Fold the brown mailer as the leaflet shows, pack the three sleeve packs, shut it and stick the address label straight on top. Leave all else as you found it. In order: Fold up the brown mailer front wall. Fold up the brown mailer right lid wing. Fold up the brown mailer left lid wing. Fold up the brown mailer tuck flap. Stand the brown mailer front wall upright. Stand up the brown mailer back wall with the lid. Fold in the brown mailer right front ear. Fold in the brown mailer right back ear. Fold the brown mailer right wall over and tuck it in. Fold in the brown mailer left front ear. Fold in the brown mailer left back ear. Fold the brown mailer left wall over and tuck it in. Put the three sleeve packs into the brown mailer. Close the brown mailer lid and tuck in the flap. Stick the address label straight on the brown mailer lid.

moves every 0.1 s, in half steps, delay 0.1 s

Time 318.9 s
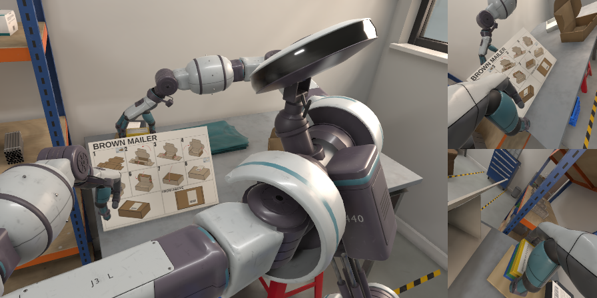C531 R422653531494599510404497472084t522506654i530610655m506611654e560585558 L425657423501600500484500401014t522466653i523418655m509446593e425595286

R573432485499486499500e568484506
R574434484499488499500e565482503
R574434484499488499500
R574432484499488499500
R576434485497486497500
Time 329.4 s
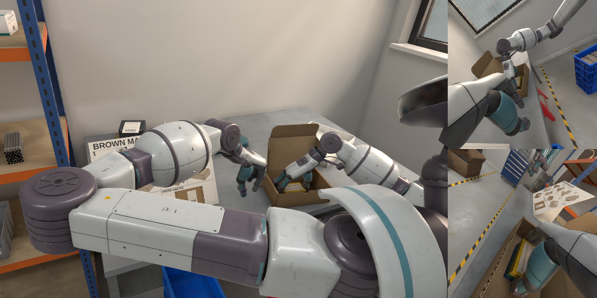C531 R578694501496599510403498477084t522505653i530610655m506610654e694673447 L527657453500600499421500438014t522466653i523418655m509446593e434595352

hold
hold
R500498500500500500500
hold
hold
R500500500
R500498500
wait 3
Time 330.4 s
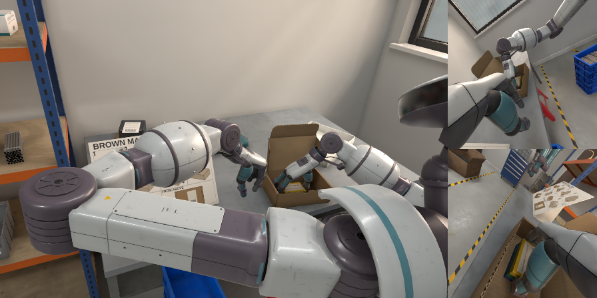C531 R578694501495599510403498478084t521505653i530610655m506610654e695673447 L527657453500600499421500438014t522466653i523418655m509446593e434595352

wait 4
Rt500518500i500489501m500493500 L490522525509498489500
R500500500t500507500i500496500m500497500 L478544550520494480500
Rt500499500i500500499m500501500 L469558564524492474500
R498498500i500501500 L469556566524492472500
R500482500m500501500 L471558566524494472500
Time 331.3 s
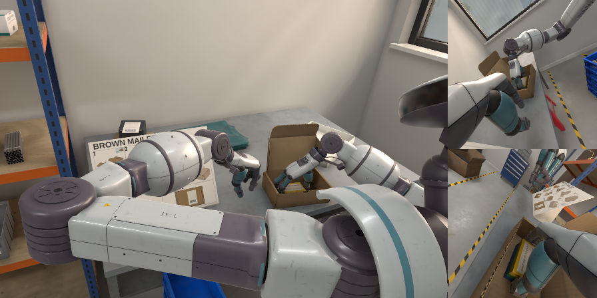C531 R578694501495599510403498477087t521503653i530611654m506611654e695673447 L524665463514598511425518437014t522465653i523418655m509446593e433602350

R502466500t500500501i500501500m500501500 L473558564526494474500
R506460500t500498500i500502500m500503500 L475552556524492476500e502538502
R508464499t500494500i500506500m500506500 L476544548520492480500e503538506
R512464501t500492499i500510500m500509500 L478540544518494481500e505548506
R524462502t500493500i500507500 L483540541517494483500
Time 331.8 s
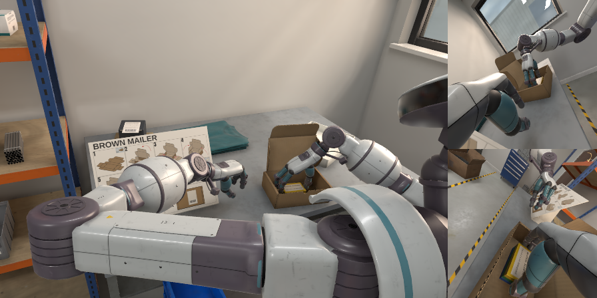C531 R579687501495599510403498477093t521501653i530614655m506615654e695670449 L519676478531591528433542438014t522465653i523418655m509446593e434610351

R538460501t500497500 L485538541517494485500
R546460500 L485536539515494485500
R562460503 L488526529511496487500
R582460505m500500501 L493514513
R600470506
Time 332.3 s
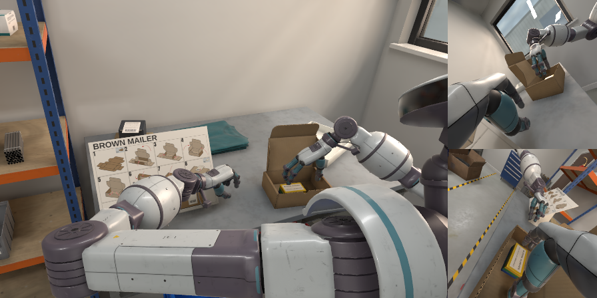C531 R589677502495599510403498477106t521495653i530621655m506622654e702665449 L515685488541582540442558442014t522465653i523418655m509446593e436626352

R610480507
R606478507498500498500
R596460504
R578440500498504502500
R558424497499510510500
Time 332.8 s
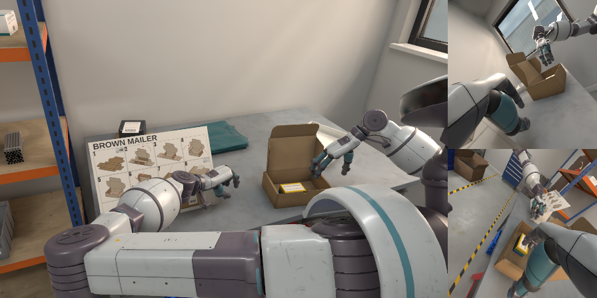C531 R617667503495599510403498478106t521495653i530621655m506622655e723657440 L515685488542581541443559443014t522465653i523418655m509446593e437628352

R538430499499516516500
R524450504498522522500
R513472509496526526500
R509482511498528526500
R507486511498528526500
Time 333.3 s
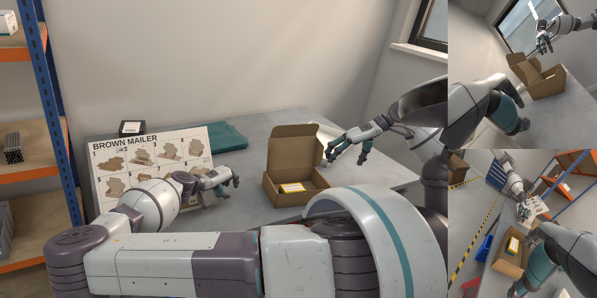C531 R624653503480597511402480495106t521495653i530621655m506622655e732657432 L515685488542581541443559443014t522465653i523418655m509446593e437628352

R507486511500528528500
R505486508500528528500
R507486511500528526500
R505488508500528526500
R505488508500528528500e520522451
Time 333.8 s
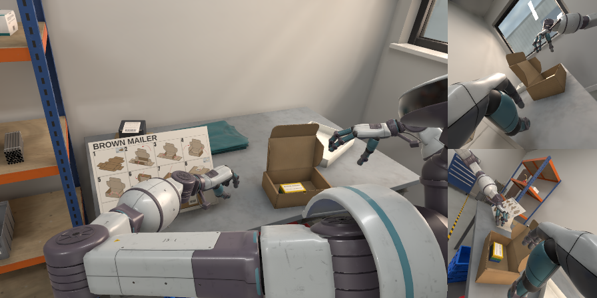C531 R625649506462591517411459519106t521495653i530621655m506622655e738662420 L515685488542581541443559443014t522465653i523418655m509446593e437628352

R505488508500526528500
R505486510500526528500
R503490506500520520500
R502496502499512510500
hold
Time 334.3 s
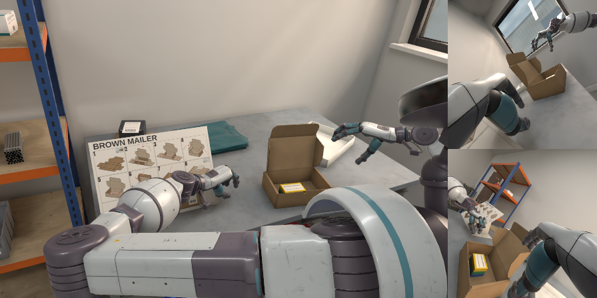C531 R626646509448582526427442536106t521495653i530621655m506622655e741667412 L515685488542581541443559443014t522465653i523418655m509446593e437628352

hold
hold
hold
R500500502
R500502504 L502502502
hold
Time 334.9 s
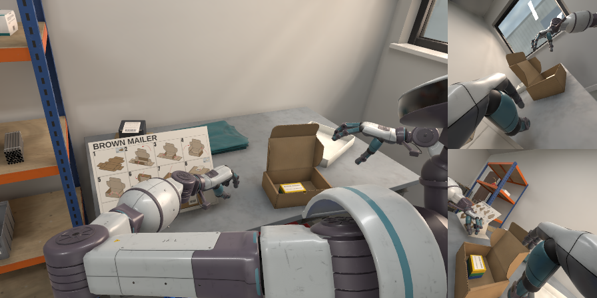C531 R626646509448581526428441537106t521495653i530621655m506622655e741667411 L515685488542581541443559443014t522465653i523418655m509446593e437628352

hold
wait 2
Lt507497500i500495501m500500502
Lt537481495i499469499m499500520
Lt559458480i501437489m496461557
Lt556437460i507422473m495396551
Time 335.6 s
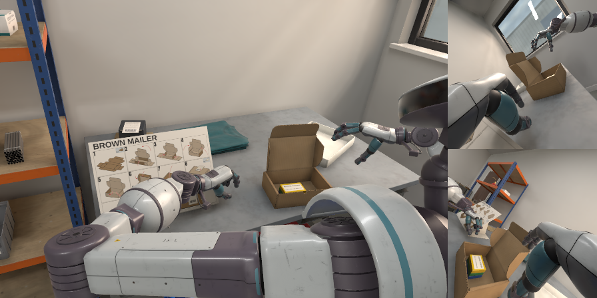C531 R626646509448581526428441537106t521495653i530621655m506622655e741667411 L515685488542581541443559443013t544457653i522401656m508447605e437628352

Lt524429447i513440471m499371513
Lt489442454i511467476m501406481
Lt485468474i509486487
L500500500t491490492i504493492m501488488
Lt496497499
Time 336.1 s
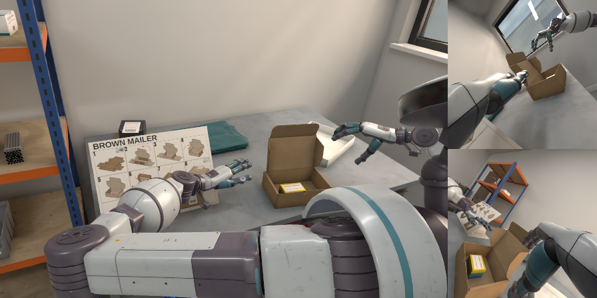C531 R626646509448581526428441537106t521495653i530621655m506622655e741667411 L515685488542581541443559443033t576374593i536326622m506317632e437628352

L518500503i501498498
L543500510m500497498e507514519
L563500513t500501500e510524525
L567500514t501500499e512526529
L559498511t500499499e510516527
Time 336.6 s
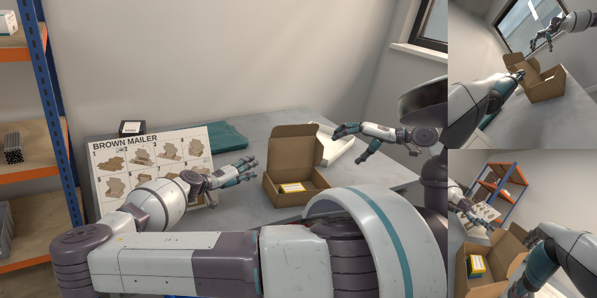C531 R626646509448581526428441537106t521495653i530621655m506622655e741667411 L523685490542581541443559442036t573373593i538323619m506310626e438630355

L548498506502500500500e506504523
L538496501
L536500499t500500499
L536498501t499500500
L536498503
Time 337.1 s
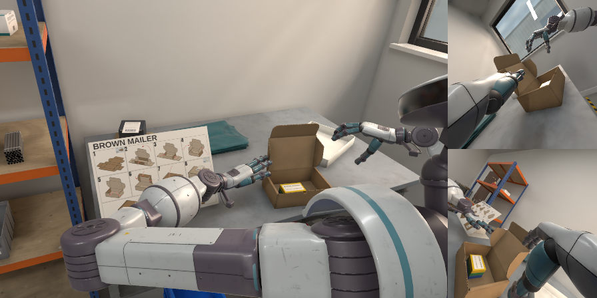C531 R626646509448581526428441537106t521495653i530621655m506622655e741667411 L536685491542581542443559443036t573372592i538323619m506310626e440631363

L536500507
L535502511
L533502517m501500499
L528502522
L526502528m501500499
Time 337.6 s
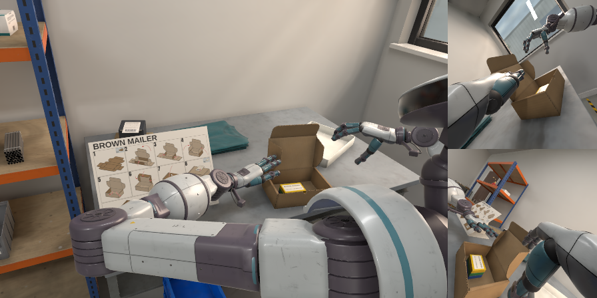C531 R626646509448581526428441537106t521495653i530621655m506622655e741667411 L544685494542581542443559443036t573372592i538323619m506310626e441630369

L520504530
L514502525
Lm500501501
hold
hold
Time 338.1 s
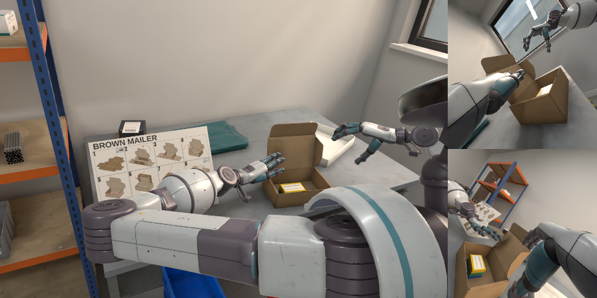C531 R626646509448581526428441537106t521495653i530621655m506622655e741667411 L548685500542581542443559443036t573372592i538323619m507310625e443630376

Lm499502502
hold
L495502492m499502503
L484500475m499502503
L473496466
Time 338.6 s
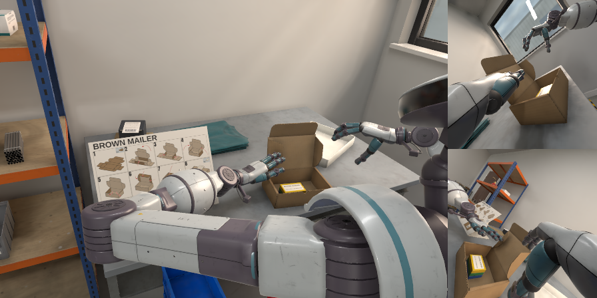C531 R626646509448581526428441537106t521495653i530621655m506622655e741667411 L548685499542580542443559443035t573372592i538323619m507311626e443630375

L465494467m499500500
L462496475m499499499e487500459
L457500484m499498498
L447502488m500498498
L435502487
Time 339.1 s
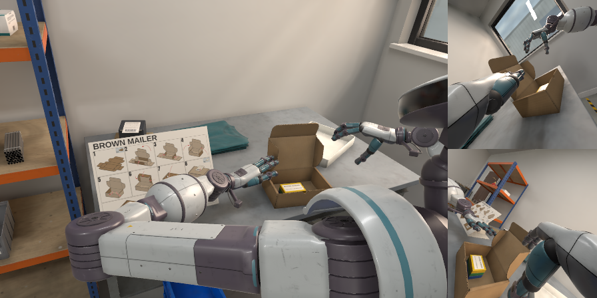C531 R626646509447581526428441537106t521495653i530621655m506622655e741667411 L539684492542581542443559443035t573372592i538323619m506311627e440630364

L423502486
L417500485e492504449
L437502489
L468500495
hold
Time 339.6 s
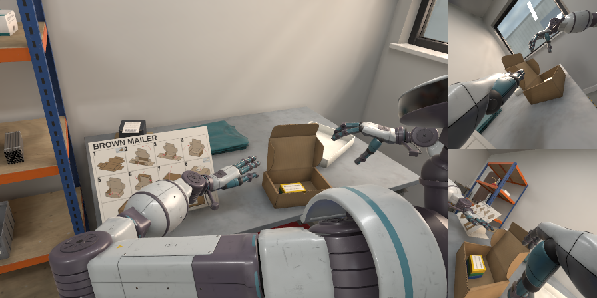C531 R626646509448581526428441537106t521495653i530621655m506622655e741667411 L520685488542581542443559443036t573372592i538323619m506310626e438633351

hold
hold
Lt505503501i498503503m500503503
Lt524525515i494513514m499533524
Lt525560538i488525522m499590526
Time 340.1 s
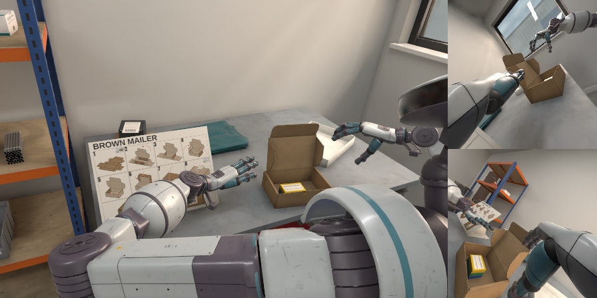C531 R626646509448581526428441537106t521495653i530621655m506622655e741667411 L520685488542581542443559443036t573373592i538323620m506311626e438633352

Lt497595556i488535526m502624484
Lt442611549i490534520m503598446
Lt426588526i495525512m504547446
Lt448550505
Lt475522496m500503492
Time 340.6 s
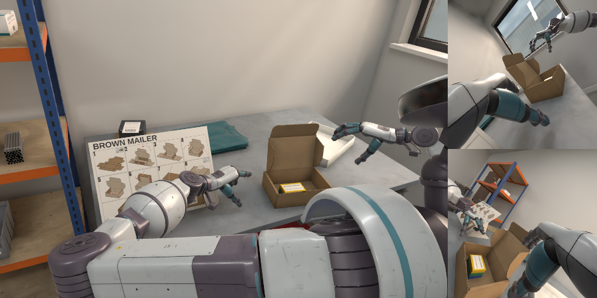C531 R626646509448581526428441537106t521495653i530621655m506622655e741667411 L520685488542581542443559443067t548492656i522367651m508444603e438633352

Lt491508497m500501495
Rt504502501i500503499 Lt494503499m500500496
Rt536523501i501512497m500510500
Rt566557487i504537483m500531496
Rt568588464i507547471m500548487
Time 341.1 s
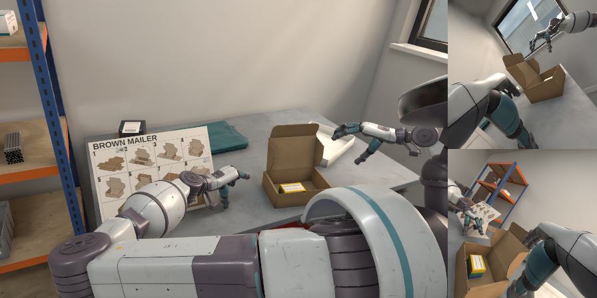C531 R626646509448581526428441537105t530499655i530625654m506623655e741667411 L520685488542581542443559443083t522514652i522374654m508446593e438633352

Rt530602444m501549478
Rt491582448m501532480
Rt477548469i502509490
Rt482519488i501506493m500510491
Rt490507497
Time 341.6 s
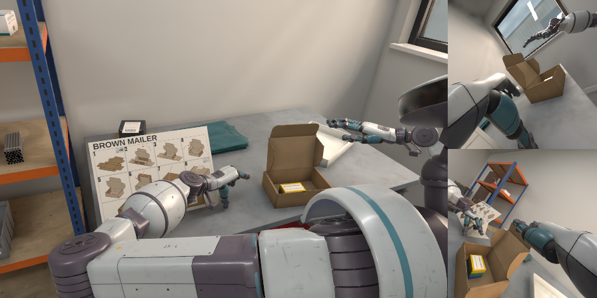C531 R626646509448581526428441537036t583621595i537673624m506682633e741667411 L520685488542581542443559443083t522513652i522374654m508446593e438633352

Rt494503500i500502498m500505495 L502494504498502502500t500496501i500503501
L509476519489510507500t500493501i500506500e503484540
Rt499500500 L513458535483520513500t500490501i500509500
L517450543479524516500t500489501i500510500
Rt499500500 L516446545477524516500t500490501i500510500
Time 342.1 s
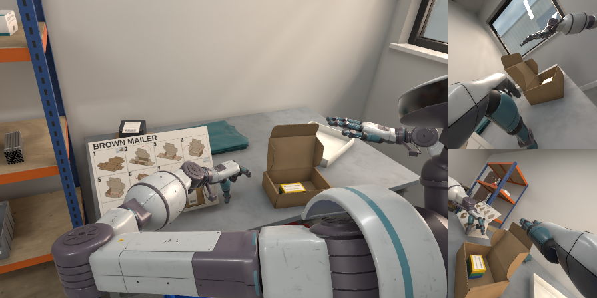C531 R626646509448581526428441537035t573628592i538677619m506689626e741667411 L522681491541585534437553444074t522508653i522382655m508446593e438630358

L517444543474524518500i499510500
L517444543476526518500t499497498i499511500
L517444543477526516500t499495499i499511500e535458607
L519446544477526516500t500492499i500511500
L520446546476526518500t500490500i501511500
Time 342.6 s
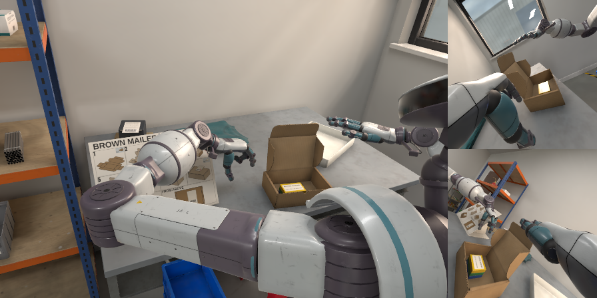C531 R626646509448581526428442537035t573628592i538677619m506689626e741667411 L526666502532595504417530452052t521495653i521399655m508446593e447619389

L521448544476526518500t500489500i500506500
L520448546476526518500t500489500i501505500
L520450548476524518500t500489500i500505500e577450611
L521454562477524516500t500490500e595448616
L518464576479522516500t500498500i500505499m500500499e614456622
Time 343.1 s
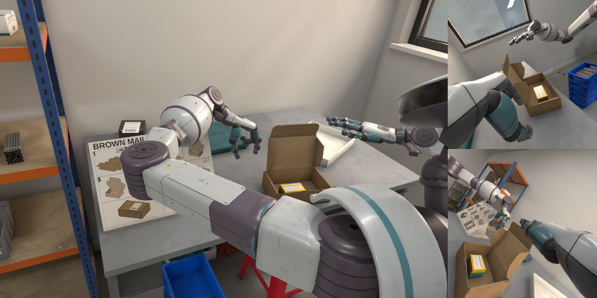C531 R626646509448581526428442537035t573628592i538677619m506689626e741667411 L530653512516597479405508468031t521479653i522409655m508446593e465607417

L519488592485516511500t501489498i502514497m500500497e627476615
L522510598t500499500i500499500m500499500e626488601
L547518582i500499501m500500501
R492500499 L576514558502502502500t500502501i499493502
R458500501 L600506534
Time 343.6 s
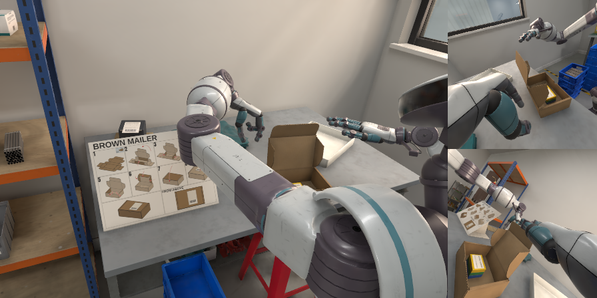C531 R626646509448581526428442537035t573628592i538677619m506689626e741667411 L538651533508595469403501477024t521474653i523413655m508446593e494604440

R419502505 L607502521t500499500e552496526
R395502510 L600502510
R391502511502500500500 L588502505
R391502511 L582500501
R399502508 L575498496
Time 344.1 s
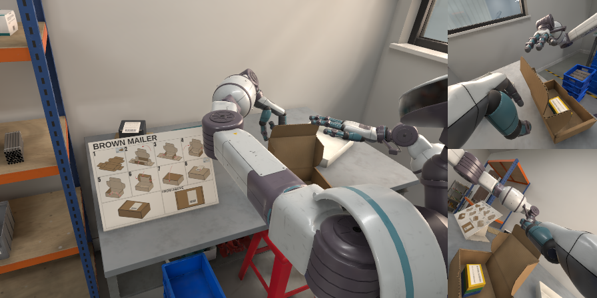C531 R607646511448581526428442537035t573628592i538677619m506689626e729672422 L560651537507595469403500478024t522473653i522412655m508446593e504604444

R435500505 L548498496e510496505
L518500497
L502498500
hold
R500502502
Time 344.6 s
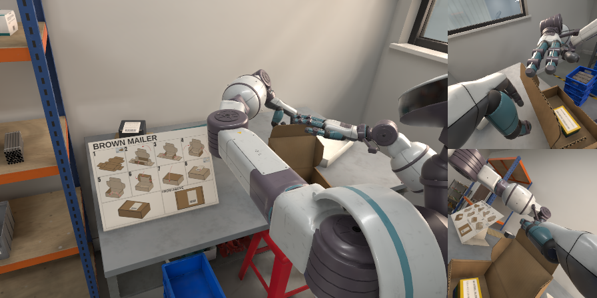C531 R593647512448581527428441537035t573628592i538677619m506689626e718675429 L571651537507595470403500478024t522473653i522412655m508446593e507604446

R498512506
R497522510
R497528510
R500526506
R500522498
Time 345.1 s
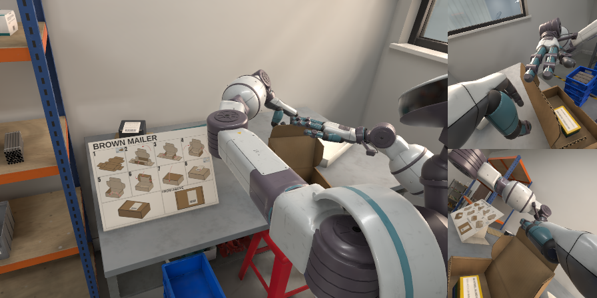C531 R593650514448581527428441537035t573628592i538677619m506689626e718676428 L570651537507595470403500478024t522473653i522412655m508446593e507604446

R503518492
R503516486
R503514486
hold
R500506498
